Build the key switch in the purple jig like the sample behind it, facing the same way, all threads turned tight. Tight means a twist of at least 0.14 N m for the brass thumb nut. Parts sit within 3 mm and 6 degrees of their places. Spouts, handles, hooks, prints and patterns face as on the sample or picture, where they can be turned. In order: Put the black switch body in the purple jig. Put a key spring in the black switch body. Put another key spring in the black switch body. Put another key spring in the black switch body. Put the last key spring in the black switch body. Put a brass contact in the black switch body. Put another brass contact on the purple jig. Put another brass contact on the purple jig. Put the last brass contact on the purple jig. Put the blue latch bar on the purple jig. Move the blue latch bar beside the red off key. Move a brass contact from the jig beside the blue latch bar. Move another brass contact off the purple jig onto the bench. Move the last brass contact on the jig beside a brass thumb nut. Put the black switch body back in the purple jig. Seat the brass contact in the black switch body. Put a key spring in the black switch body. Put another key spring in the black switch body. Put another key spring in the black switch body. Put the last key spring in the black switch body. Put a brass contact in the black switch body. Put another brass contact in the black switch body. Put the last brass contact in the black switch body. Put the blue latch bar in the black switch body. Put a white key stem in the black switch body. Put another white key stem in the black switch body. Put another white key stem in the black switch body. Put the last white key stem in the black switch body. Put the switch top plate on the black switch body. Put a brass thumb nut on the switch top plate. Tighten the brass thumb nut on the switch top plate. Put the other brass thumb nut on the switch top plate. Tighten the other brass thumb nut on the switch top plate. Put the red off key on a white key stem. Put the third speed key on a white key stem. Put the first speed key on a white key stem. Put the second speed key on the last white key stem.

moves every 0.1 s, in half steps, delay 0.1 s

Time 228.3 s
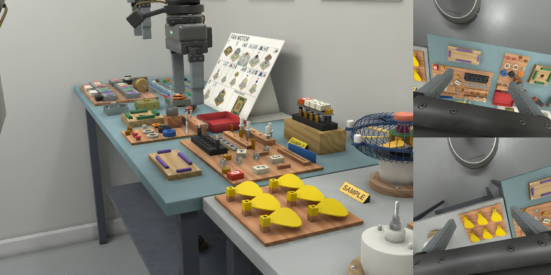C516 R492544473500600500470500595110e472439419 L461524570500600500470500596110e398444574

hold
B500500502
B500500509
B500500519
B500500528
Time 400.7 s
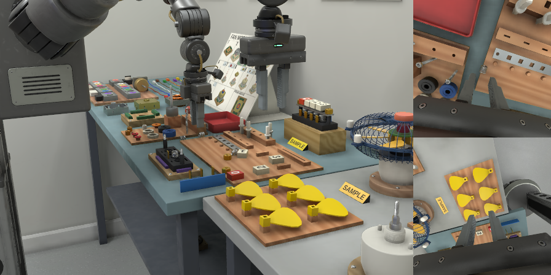C516 R530552478500600500404500471027e504467425 L493594606500600500543500410027e470487649

L499538502e505544508
L500532500
L500520500
L500512500
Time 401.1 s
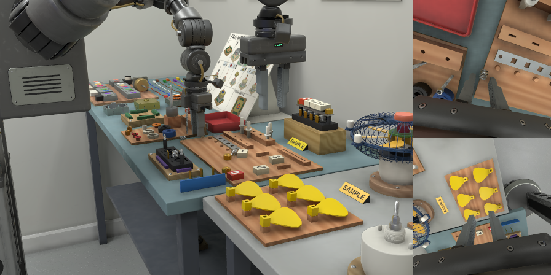C516 R531551478500600500404500471027e504467425 L493601606500600500543500410027e472495650

L500504500
L500502500
L500500500500500500473
hold
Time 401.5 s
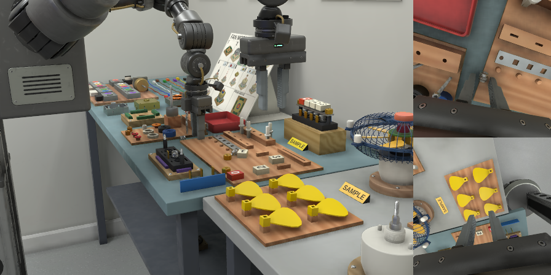C516 R531552478500600500404500471027e504467425 L493602606500600500543500410027e472497650

hold
hold
hold
hold
L500494500
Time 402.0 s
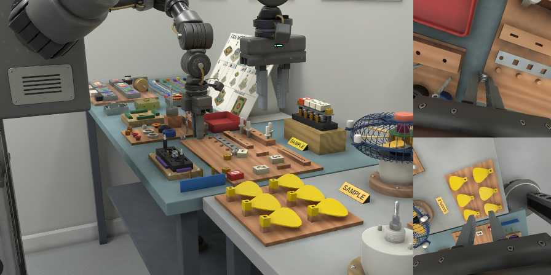C516 R531552478500600500404500471027e504467425 L493602606500600500543500410016e472497650

L500484500
L498464499
L498442499
L500422500
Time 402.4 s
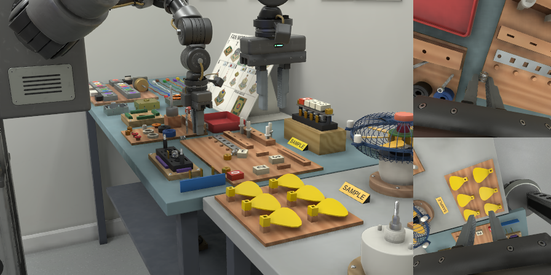C516 R531552478500600500404500471027e504467425 L493598606500600500543500410016e471494651

L501410498
L501412494498508499500
R499498502 L503422483492518498500e475444503
R496492514506500501500 L511442467487534494500e479462508
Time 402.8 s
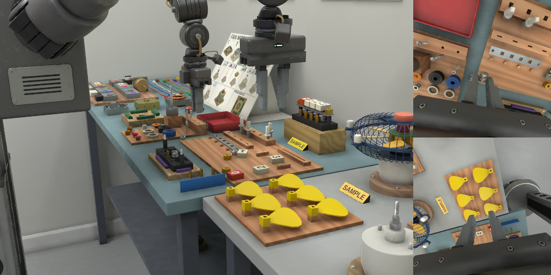C516 R530552478500600500404500471027e504467425 L493580605501600499539499408016e467482652

R492482533514500504500 L516458451480548490500e484484511
R484468561525500508500 L520470440476560485500e489496510
R480456584535500512500 L521474435474564482500
R475446599543500514500 L521476435475564480500
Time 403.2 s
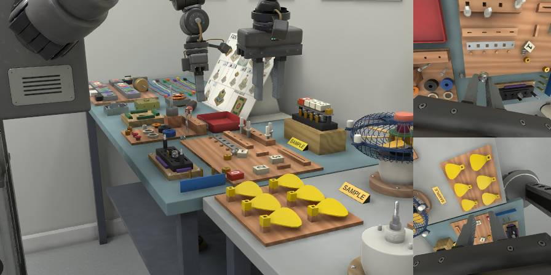C516 R528547486496599512404500471027e503467424 L497572595506599484505484401016e464477653

R471440604547500515500 L521476435475564475500
R470438606548500513500e499520483 L522474436476562471500
R472436607548500513500e503522488 L522474434478562468500
R472438607547500515500e508526491 L522474434480562464500
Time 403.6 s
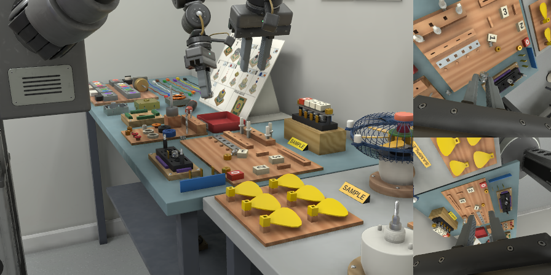C516 R523535507488590542404500471027e503470421 L501567582511593465460472413016e463480656

R473442603546500514500 L521474435479560461500
R475464590538500511500 L521472435480558460500
R478488578527500509500 L520472437481556458500
R481518566516500505500 L520472440482550456500e506520501
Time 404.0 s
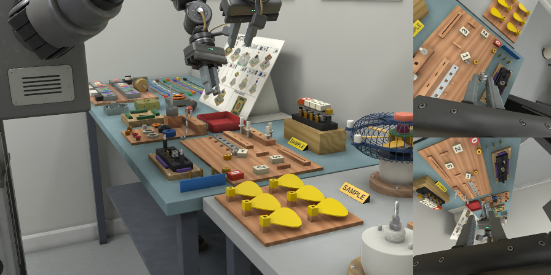C516 R518526526481574564404500471027e506475421 L505561568516583447422478442016e463484657

R485538556 L518476443482546456500
R486548550 L514480457489534465500
R484550549 L509488470492524474500
R484550549e528516545 L505492484
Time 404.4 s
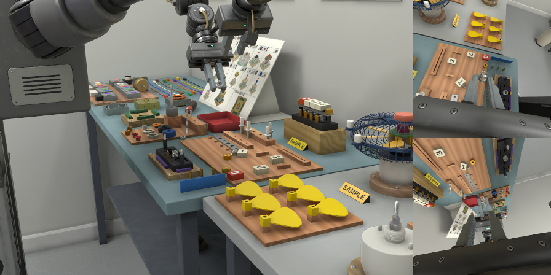C516 R515534537480571568404500471027e512480427 L508557558520572434405497468016e465488657

R485550547e527516544
R486548546e526518546
R486544543e524520541 L499500502500500500500
R489534533e519516535
